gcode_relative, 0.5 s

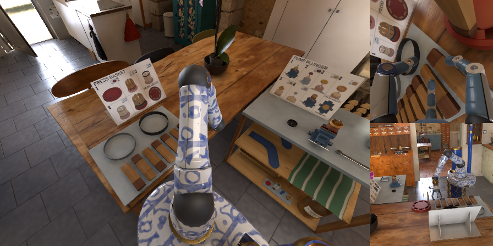R 421 -349 862, 76 -1 -65, -65 -3 -76, 63, tips 0 -39 147, 34 20 147, -34 20 147. Base. Camera -5 96 1585, 46 -46 -76, -70 -71 0

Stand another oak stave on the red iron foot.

G91 G1 X0.6 Y0.7 Z-6.1 A1.0 B-0.2 C-0.6 S63.2
